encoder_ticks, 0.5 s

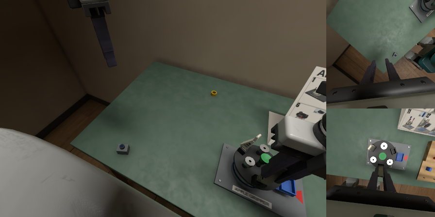R joints 113 43 -106 126 -76 81 80, 346 -150 159, 0 0 -100, 0 -100 0, 17. L joints 121 63 -93 103 -70 111 6, 400 329 307, 0 0 -100, -61 -79 0, 36. Torso joints 396. Base. Camera 140 35 512, 59 29 -76, 44 -90 0
3338,2536,846,3484,1183,2967,2955,17,3427,2764,994,3223,1257,3309,2121,36,396,0,0,2048

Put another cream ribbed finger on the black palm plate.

3313,2535,829,3490,1146,2947,2964,1,3427,2763,993,3222,1257,3308,2121,36,396,0,0,2048
